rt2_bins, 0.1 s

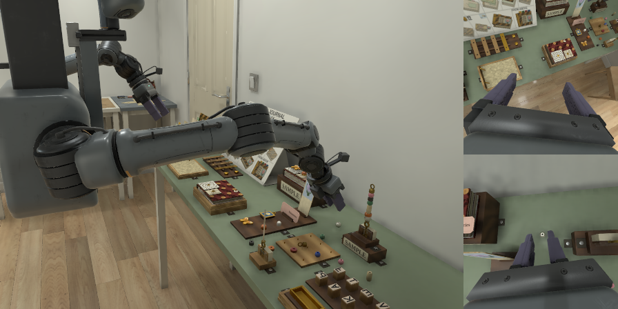R 767 -155 80, 58 7 -81, 13 -99 0, 29. L 369 386 279, 48 -33 -81, -50 -86 5, 94. Base. Camera 35 -955 572, 40 86 -31, 91 -42 2

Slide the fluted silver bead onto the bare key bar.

0 132 129 121 128 128 128 177 128 128 128 128 128 128 0 128 128 128
